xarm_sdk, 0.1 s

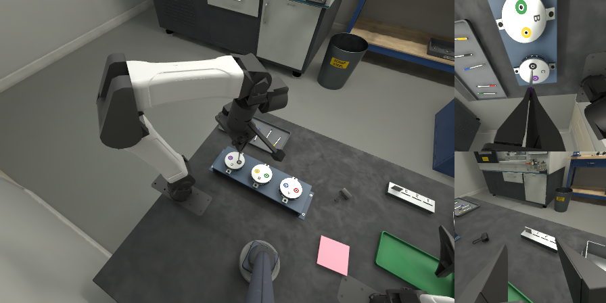R 283 -368 128, 80 53 -27, 58 -80 14, 75. L 222 181 126, 10 25 -96, -93 37 0, 4. Camera -99 36 633, 48 28 -83, 51 -86 0
right.set_servo_cartesian([283.4, -368.4, 127.7, 153.0, -72.3, 61.5])
right.set_gripper_position(850)
left.set_servo_cartesian([221.9, 181.1, 126.4, 179.9, 15.5, -111.7])
left.set_gripper_position(45)

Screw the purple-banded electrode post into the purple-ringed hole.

right.set_servo_cartesian([283.3, -368.7, 127.7, 153.0, -72.3, 61.5])
left.set_servo_cartesian([226.4, 188.8, 129.2, 179.9, 15.5, -109.1])
left.set_gripper_position(8)
